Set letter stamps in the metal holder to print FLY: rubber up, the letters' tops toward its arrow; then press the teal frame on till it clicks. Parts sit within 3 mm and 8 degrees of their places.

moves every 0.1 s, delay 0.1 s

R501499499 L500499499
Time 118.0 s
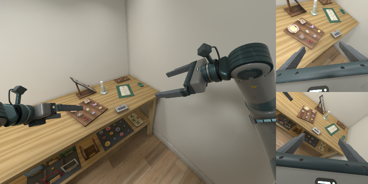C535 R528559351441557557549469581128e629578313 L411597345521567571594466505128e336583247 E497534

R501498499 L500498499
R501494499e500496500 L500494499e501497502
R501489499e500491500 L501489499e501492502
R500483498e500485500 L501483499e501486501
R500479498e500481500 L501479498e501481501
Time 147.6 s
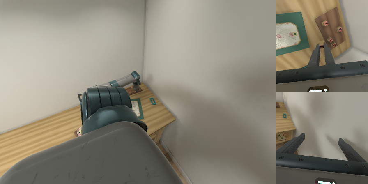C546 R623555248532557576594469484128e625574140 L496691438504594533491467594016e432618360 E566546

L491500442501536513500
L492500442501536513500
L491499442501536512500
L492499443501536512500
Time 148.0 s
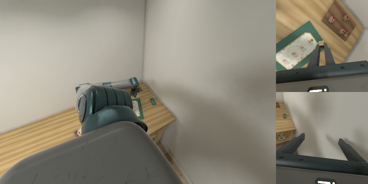C546 R623555248532557576594469484128e625574140 L493691418503594534536467587016e419610357 E566546

L491500442501536512500e478476497
L492500443501536513500
L492499443501535513500
L492499443500535514500
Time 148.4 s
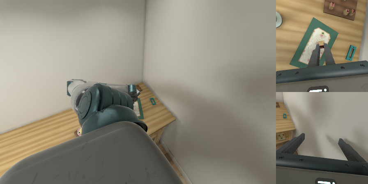C546 R623555248532557576594469484128e625574140 L490691399503594535574475562016e411601355 E566546

L492499444499535514500
L492500444497534515500
L492500445496534515500
L491499446494533516500e518484523
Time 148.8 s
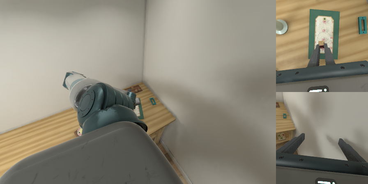C546 R623555248532557576594469484128e626574140 L488691379501594533596490525016e410592360 E566546

L491499447492533517500e522490523
L492499448491532517500
L492499449489531517500
L492499450487530518500
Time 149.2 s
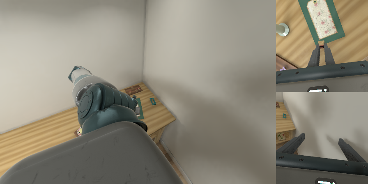C546 R623555248532557576594469484128e625574140 L485692361493596526598511485016e416588367 E566546

L492499451485530518500
L493500451483529518500
L494500452481528517500e520534496
L494501454480527517500e521538493
